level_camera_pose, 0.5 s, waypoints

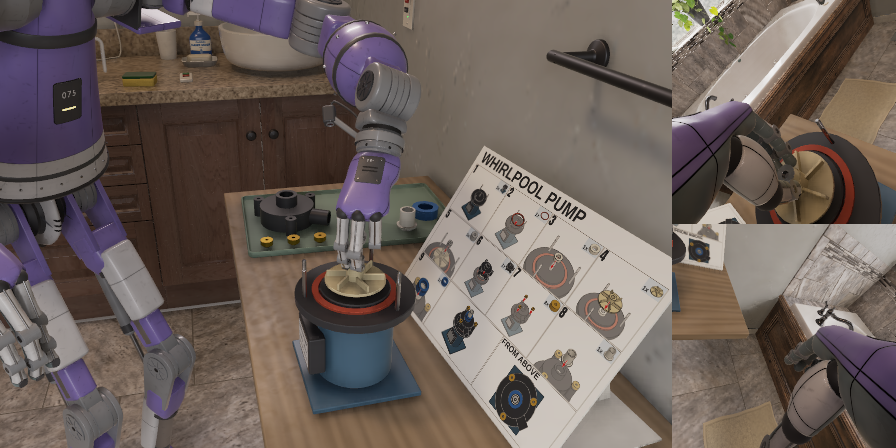R -325 374 478, 0 100 0, 85 0 -53, 96, tips 15 -12 123, 21 106 124, 4 106 125, -13 107 122. L 29 399 693, 0 100 1, 26 -1 96, 15, tips 17 -31 124, 24 -61 125, 6 -61 125, -10 -42 57. Base. Camera 596, 0 45 89, 100 -1 0
R419594370500600500585500447096t500500500i500500500m500500500r500500500 L507600423500600501526499596015t500500500i500500500m500500500r500500500 B500500500

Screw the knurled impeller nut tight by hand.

L508600423500600501523499597019t500502499i500497500m500497500r500500501
